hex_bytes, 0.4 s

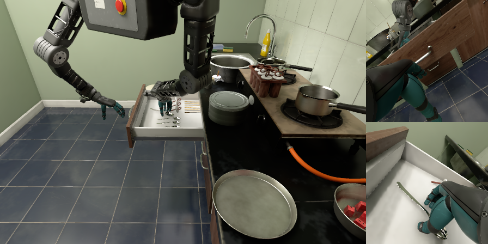R -109 667 1164, 0 100 1, 25 -1 97, 46, tips 15 16 124, 21 77 125, 4 77 126, -13 78 122. L -414 681 1123, 17 99 -1, -99 17 -1, 96, tips 15 12 123, 21 -106 124, 4 -106 125, -13 -107 122. Base. Camera 682, 1 54 84, 100 -1 0

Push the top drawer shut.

7F08025E180080080086D800800800800800800800800800800800800800800800800800800000800800800800800800800800800800800800800800800
